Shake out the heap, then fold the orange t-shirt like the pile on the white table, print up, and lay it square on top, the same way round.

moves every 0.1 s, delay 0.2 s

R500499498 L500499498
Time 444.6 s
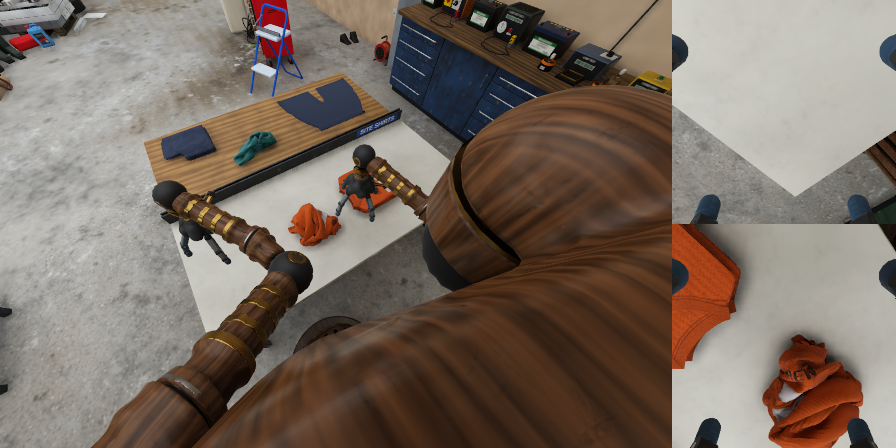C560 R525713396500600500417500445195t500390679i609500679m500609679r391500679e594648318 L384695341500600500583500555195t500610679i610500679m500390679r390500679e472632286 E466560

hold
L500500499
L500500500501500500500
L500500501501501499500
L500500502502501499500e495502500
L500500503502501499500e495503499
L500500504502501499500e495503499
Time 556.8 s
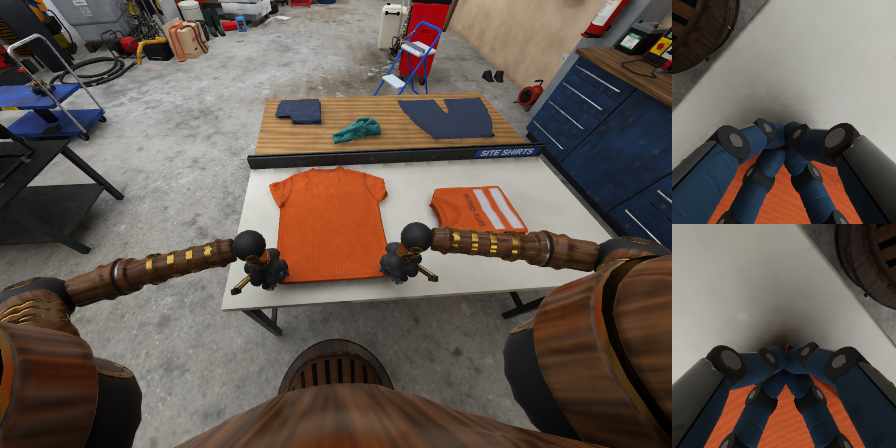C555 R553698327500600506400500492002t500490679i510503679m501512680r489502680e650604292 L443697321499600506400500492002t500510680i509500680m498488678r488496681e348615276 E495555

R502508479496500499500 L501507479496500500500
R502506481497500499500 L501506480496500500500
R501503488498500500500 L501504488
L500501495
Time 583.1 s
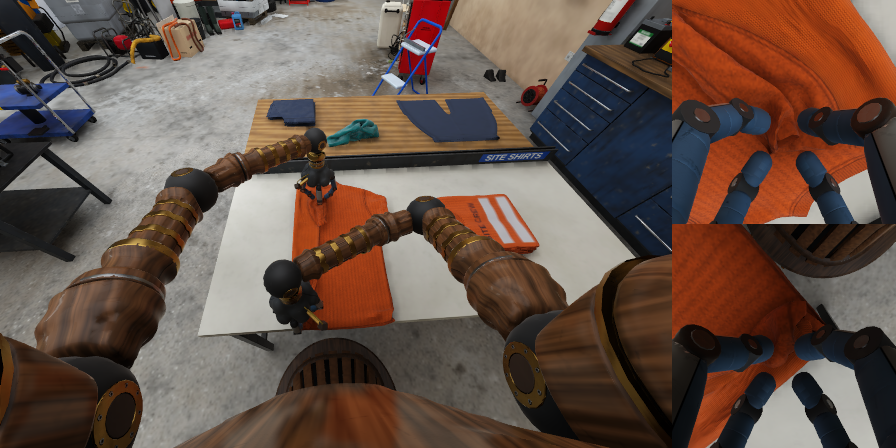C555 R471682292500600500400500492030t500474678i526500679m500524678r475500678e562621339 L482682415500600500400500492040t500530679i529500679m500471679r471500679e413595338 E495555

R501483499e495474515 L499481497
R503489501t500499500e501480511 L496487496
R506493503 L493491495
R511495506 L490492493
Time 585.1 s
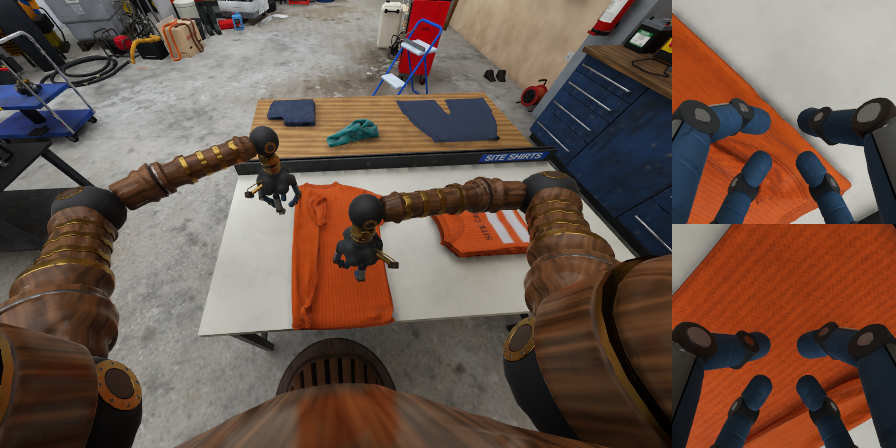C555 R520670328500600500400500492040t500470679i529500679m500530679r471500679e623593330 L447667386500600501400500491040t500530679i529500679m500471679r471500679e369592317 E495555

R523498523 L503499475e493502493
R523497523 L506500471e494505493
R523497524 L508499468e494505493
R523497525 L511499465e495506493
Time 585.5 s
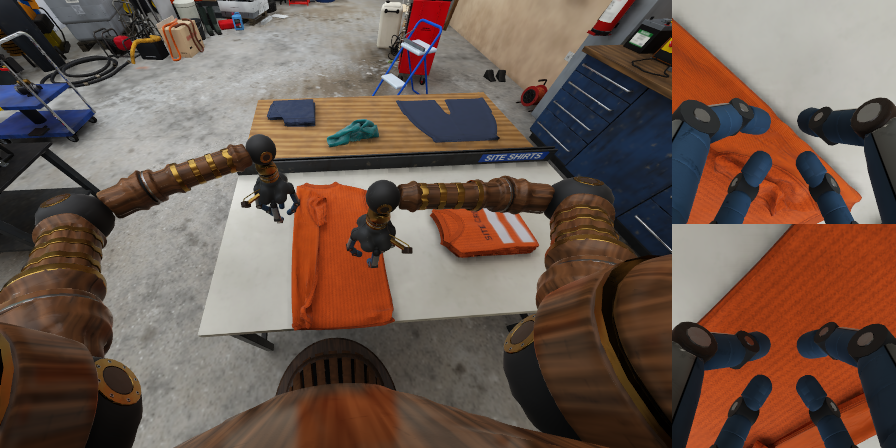C555 R530669339500600500400500492040t500470679i529500679m500530679r471500679e633590323 L448667375500600501400500491040t500530679i529500679m500471679r471500679e364593313 E495555

R523498526 L512499464e496505494
R523498526 L513500462
R523497526 L515500461
R521497526 L516500460
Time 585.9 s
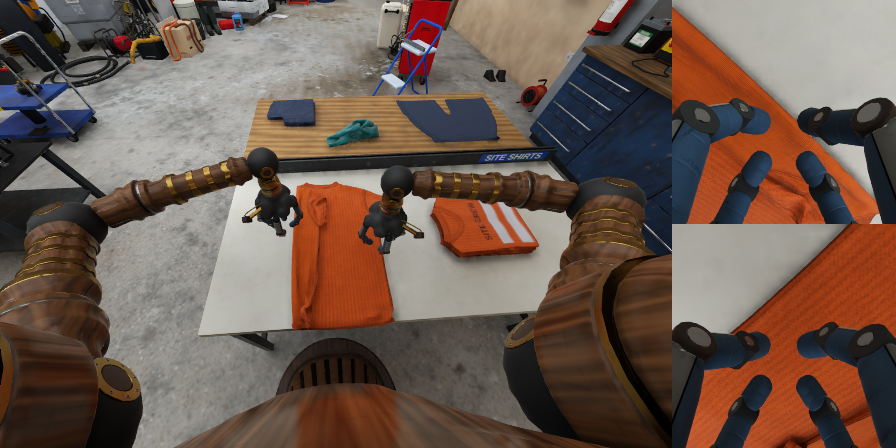C555 R540668350500600500400500492040t500470679i529500679m500530679r471500679e639586318 L453667360500600501400500492040t500530679i529500679m500471679r471500679e362595309 E495555

R519498527 L517499461
R517498527 L517499462e504506501
R516498525 L518500463e506506503
R513499524 L519500464e508508505
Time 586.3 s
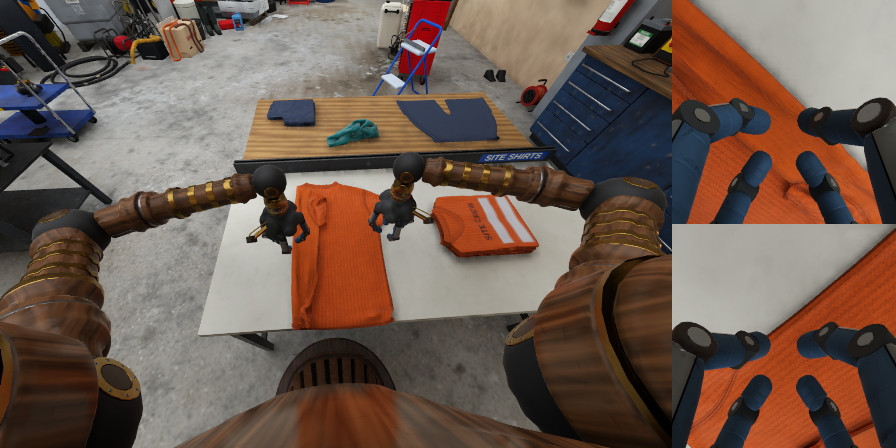C555 R549668363500600500400500492040t500470679i529500679m500530679r471500679e641584316 L460667343499600501400500491040t500530679i529500679m500471679r471500679e362598308 E495555

R510499524 L519500467
R507498523 L518500471
R504498523 L518500474
R501499521e490498511 L519500476
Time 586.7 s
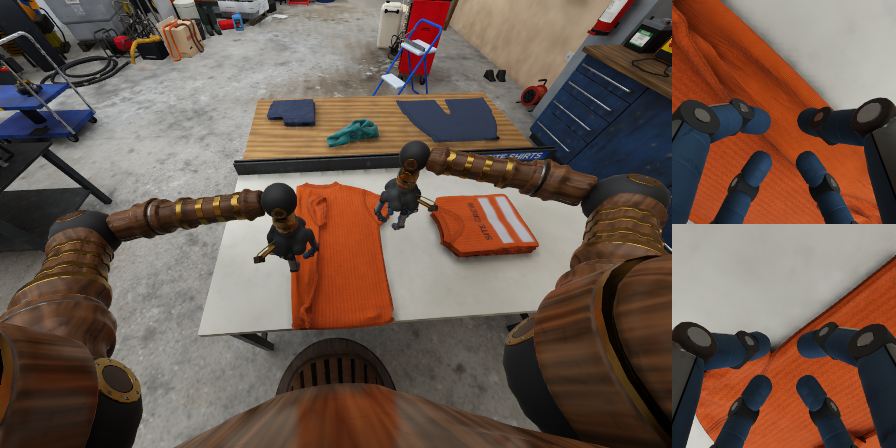C555 R554667374500600499400500492040t500470679i529500679m500530679r471500679e640582317 L468667329499600501400499491040t500530679i529500679m500471679r471500679e366602311 E495555

R500500520e490497511 L520500479
R499500520 L521500480
R499501520 L523501480
R499501519 L525502481
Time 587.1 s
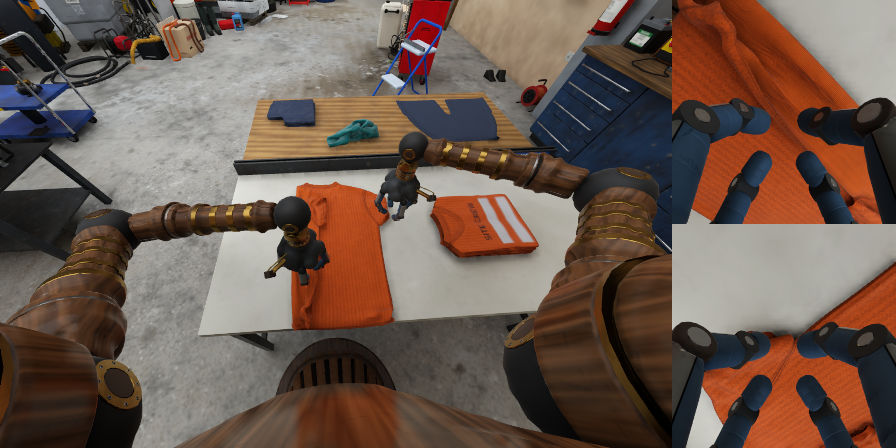C555 R555668383500600499400500492040t500470679i529500679m500530679r471500679e637582321 L477668319499600500400499492040t500530679i529500679m500471679r471500679e374606315 E495555

R499501519 L526503482e527507515
R498502520 L528503482e529493522
R499503520 L529503483e531489524
R499503519 L531503484e534499518
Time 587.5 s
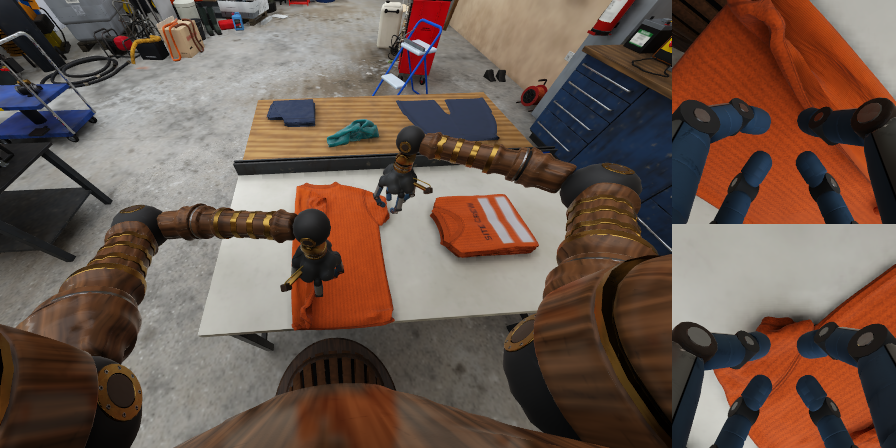C555 R554669392500600499400500492040t500470679i529500679m500530679r471500679e632582325 L489669312499600500400499491040t500530679i529500679m500471679r471500679e387607323 E495555

R499503518 L532504484e535509512
R498503518 L534504485e537511510
R498504517 L535505486e538510509
R498504517 L536505488
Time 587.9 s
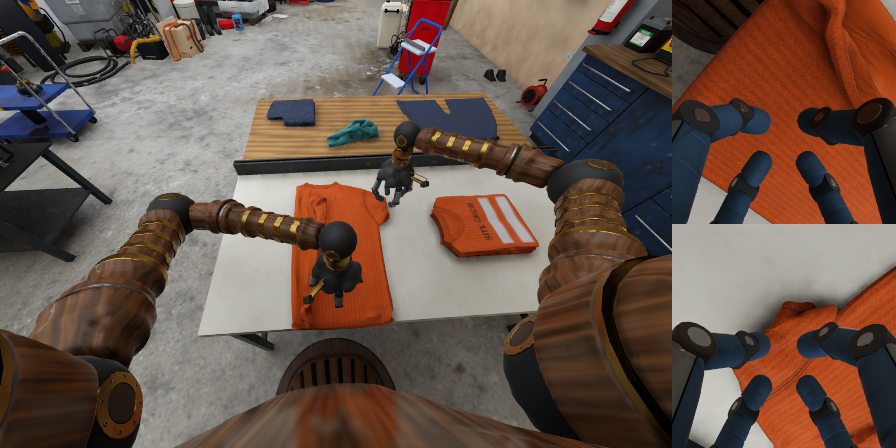C555 R554671401500600499400500492040t500470679i529500679m500530679r471500679e627583329 L504671305499600500400499492040t500530679i529500679m500471679r471500679e404609330 E495555

R498504518 L537505489
R498505518 L538506489
R497505517e485502510 L538506490
R498506516e485501510 L539506492
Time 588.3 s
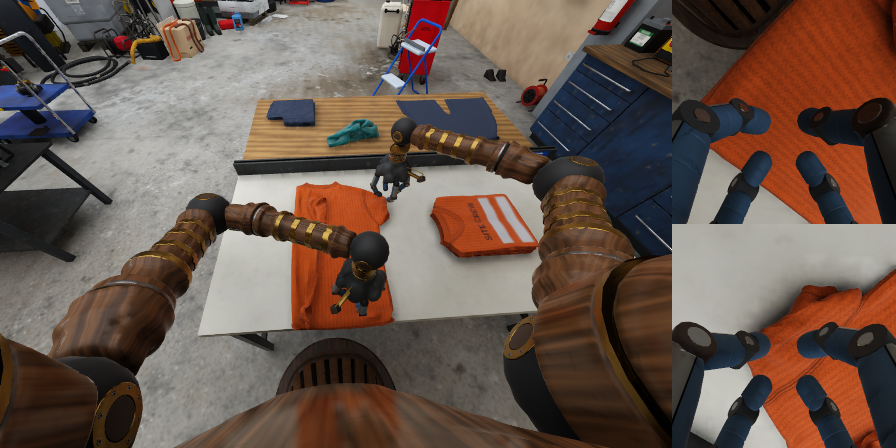C555 R554673410500600499400500492040t500470679i529500679m500530679r471500679e622585333 L520673300499600500400499491040t500530679i529500679m500471679r471500679e423613333 E495555

R498506516 L541506493
R498506516 L542506495
R497505515 L539506496e536499499
R498503509 L523503498
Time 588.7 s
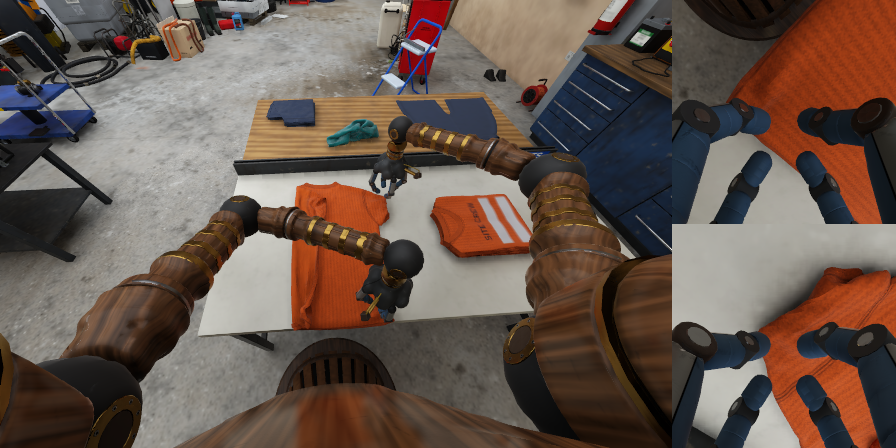C555 R553677417500600499400500492040t500470679i529500679m500530679r471500679e616585336 L538676297498600500400498492040t500530679i529500679m500471679r471500679e442615332 E495555

L507500499
hold
hold
hold
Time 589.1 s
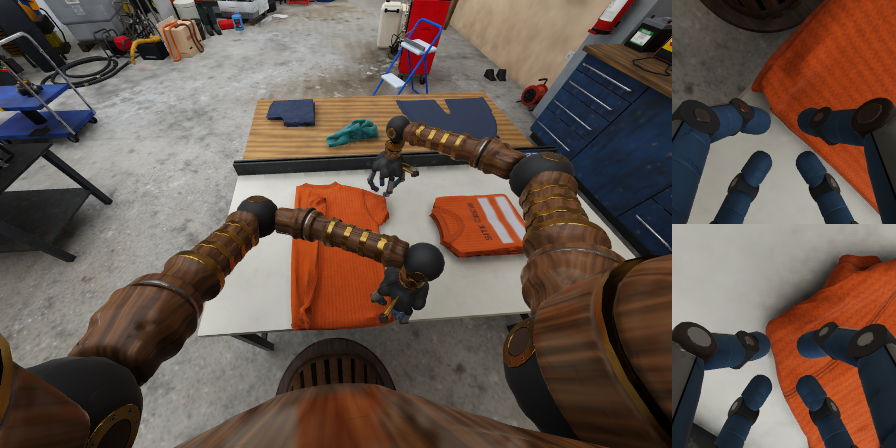C555 R552678420500600500400500492040t500470679i529500679m500530679r471500679e614586337 L545678297499600500400499492040t500530679i529500679m500471679r471500679e448615332 E495555

hold
hold
L498500499
L498500499
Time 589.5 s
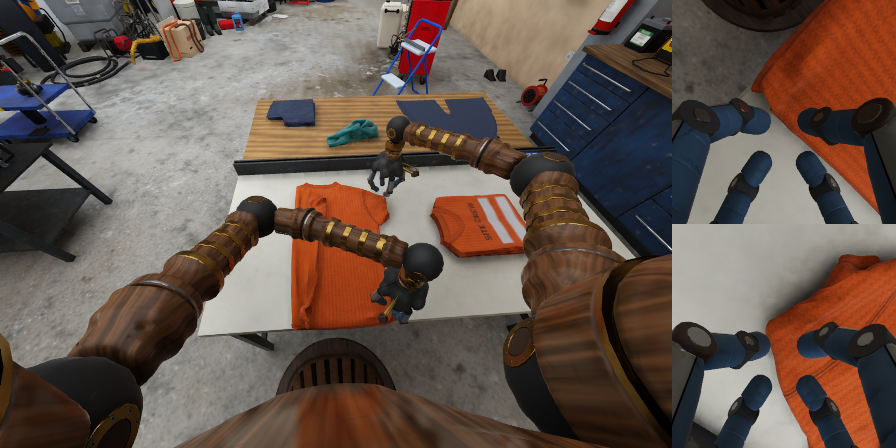C555 R553678420500600500400500492040t500470679i529500679m500530679r471500679e614586337 L545678297499600500400499492040t500530679i529500679m500471679r471500679e448615332 E495555

hold
hold
R500509498 L502510499t500497500i498500500m500502500r502500500
R501520497 L504521499t500495500i496500500m500505500r504500500
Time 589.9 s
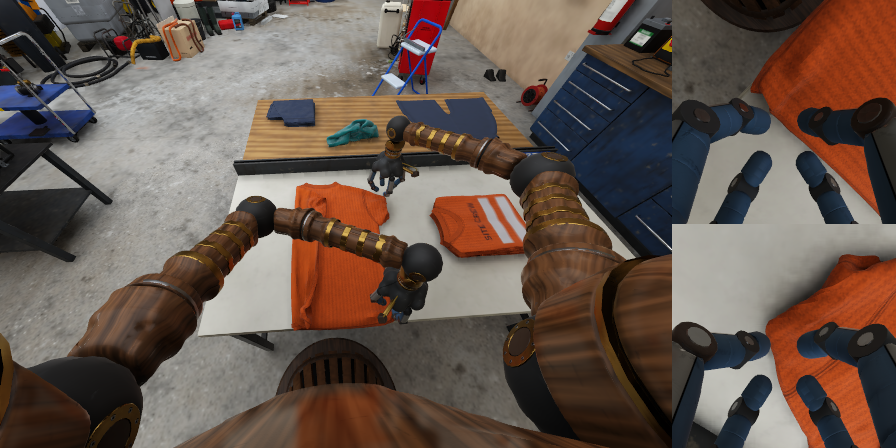C555 R553678420500600500400500492040t500470679i529500679m500530679r471500679e614586337 L544678297500600500400500492040t500530679i529500679m500471679r471500679e447615332 E495555

R501524497 L504523498t500498500i498500500m500502500r502500500
R501521497 L504521498t500494497i490500496m500510496r510500496
R501518497e495510500 L503519498t500499500i498500500m500502500r502500500
R500516497e495507501 L503516499t500496499i494500498m500506498r506500498
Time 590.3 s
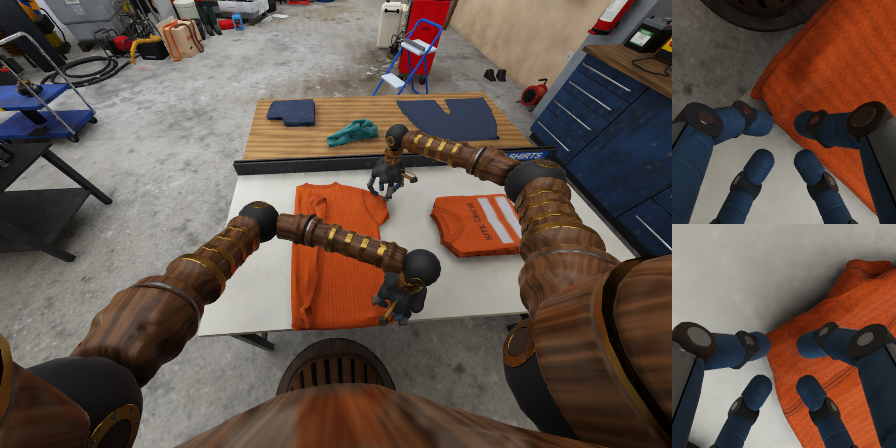C555 R553686419500600500400500492040t500470679i529500679m500530679r471500679e613590337 L546686297499600500400499492033t500526679i527500679m500474679r473500679e448618330 E495555

R500513497 L502513499t500491496i488500494m500512494r512500494
R500510498 L501511499t500501501i502500502m500497502r498500502
R500506498 L501507498m500493503
R499503498 L500504499r492500504
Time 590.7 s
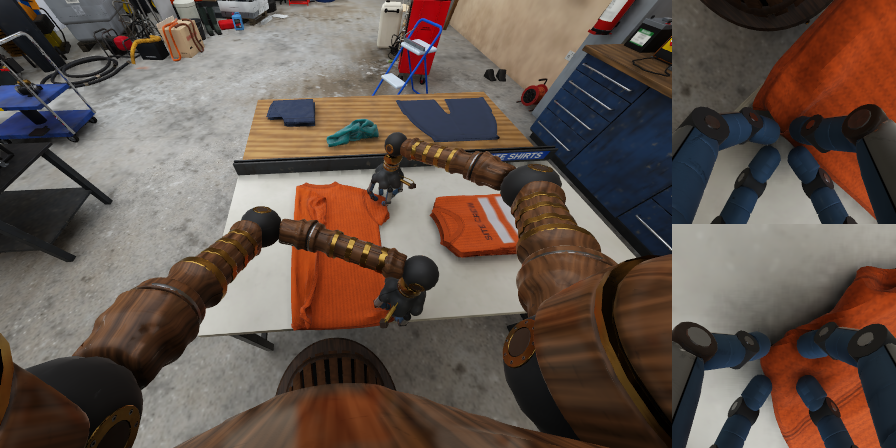C555 R554693418500600500400500492040t500470679i529500679m500530679r471500679e612594336 L548693297499600500400499492015t500519676i516500675m500484675r483500675e449621328 E495555

Ri501500501 Le500497501
Lt500502501
Li501500500r498500501
Rt500503500i499500501m500498500r503500500 Lt500499501i497500500m500502500r501500501
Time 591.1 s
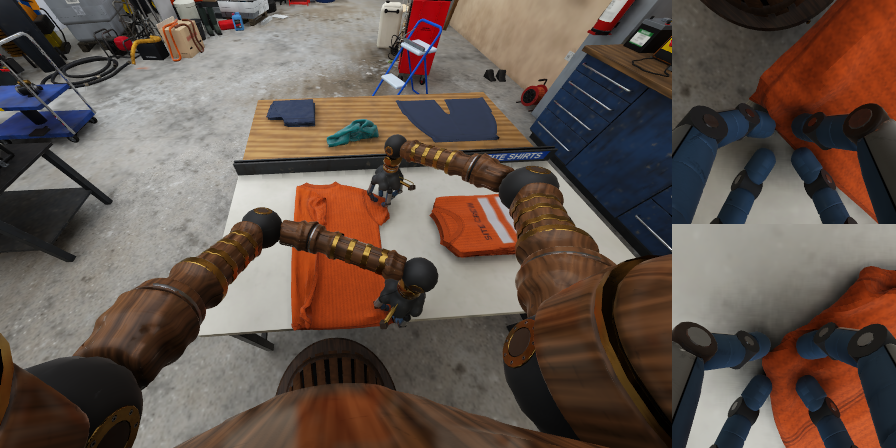C555 R554694419500600500400500492040t500470679i529500678m500530679r471500679e612595336 L548695297499600500400499492028t500523678i524500679m500475679r477500678e450621328 E495555

Rt500505500i496500501m500496500r505500500 Lt500496501i494500500m500504501r504500501
Rt500505500r505500500 Lm500504500
Rt500505500i496500500m500495500r506500500 L500501499t500495500i494500499m500505500r505500500
Rt500505500i496500500m500495500r506500500 Lt500495500i494500500m500506500r505500500
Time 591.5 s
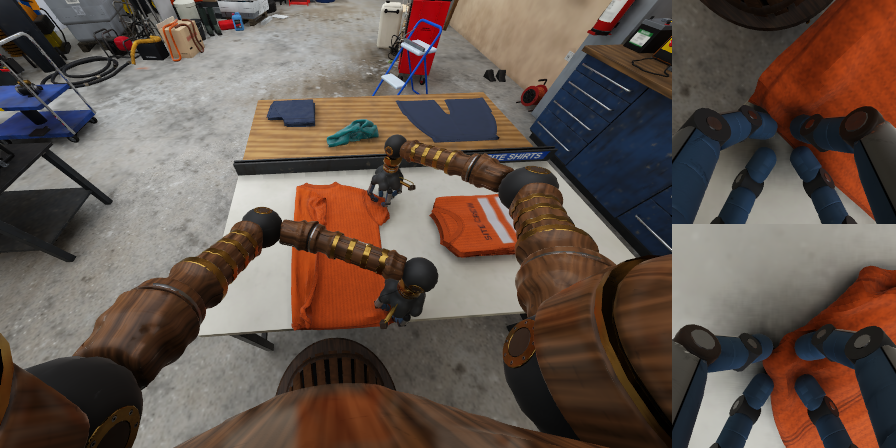C555 R554694419500600500400500492033t500475679i525500679m500527679r474500679e612595337 L548695297499600500400499492022t500519679i520500679m500478679r480500679e450621329 E495555

Rt500505500i496500501m500495500r506500500 Lt500495500i494500500m500505500r505500500
Rt500505500i496500501m500495500r506500500 Lt500496501i494500500m500506500r505500500
Rt500506500i496500500m500495500r507500499 Lt500496500i493500499m500506499r505500500
R500502499t500506500i495500500m500495500r507500499 Lt500495500i493500499m500506499r505500500
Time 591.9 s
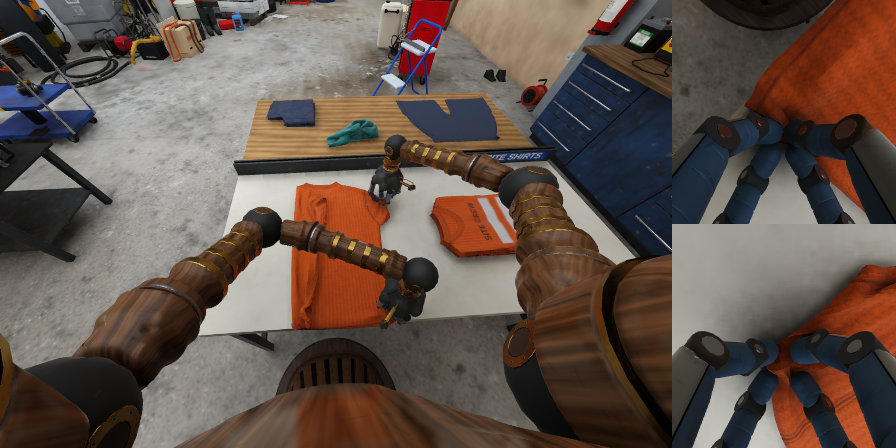C555 R554694419500600500400500492022t500481679i520500679m500522679r480500680e612595337 L548695297499600500400499492010t500513679i514500680m500484679r486500679e450621329 E495555

Rt500506499i495500500m501494499r507500499 Lt500495500i493500500m500506500r506500500
Rt500507499i495500500m501494499r507500499 Lt500495500i492500501m500506500r506500500
Rt500507499i501500500m500494500r507500499 Lt500493500i491500499m500508499r508500501
Rt500502499m500494500r503499499 Lt500491499m500510499r510501499
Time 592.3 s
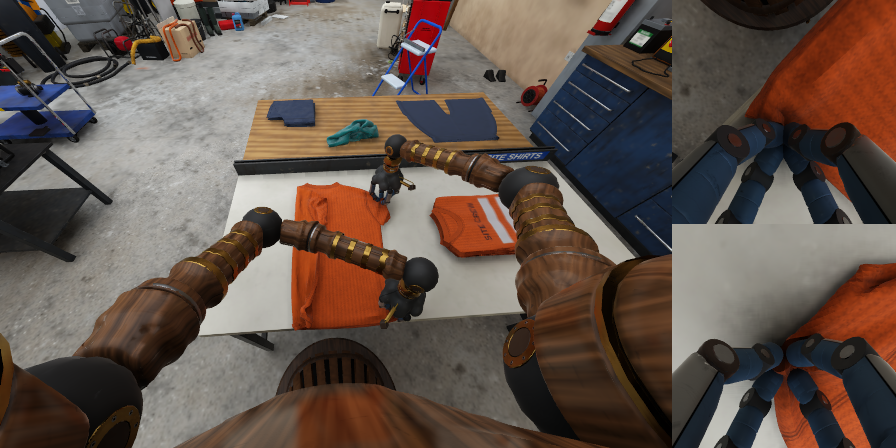C555 R554694419500600500400500492013t500485680i517500679m500518679r485501680e612595337 L548694297499600500400499492003t500510680i510500681m500487681r489500680e450621329 E495555

Rt500509496i490500496m500490495r512499494 Li493501497m501512498
Rt500521487i473500484m500474483r529499481 Lt500481489i474501486m500527485r525500486
Rt500531479i460500471m500461469r542499467 Lt500468480i456501471m500543470r544501472
Rt500533476i458500467m500457465r546499462 Lt500460471i445501456m500553455r555500457
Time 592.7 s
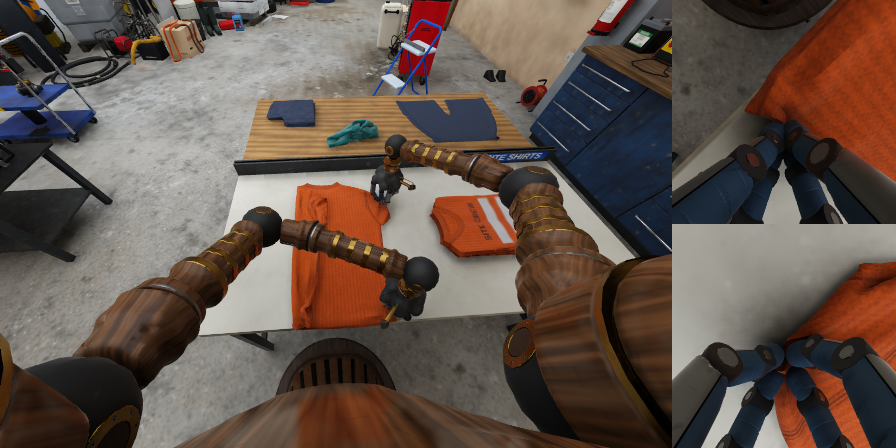C555 R554694419500600500400500492008t500487680i514500678m500515680r487501681e612595337 L549694297500600500400500492002t500510683i509499683m500488684r490500684e450621329 E495555

Lt500461472i446501457m501553456
Lr553501458
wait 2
R498497498500500498500 L498502498500500499500
R496492498500500497500 L497500498500500497500
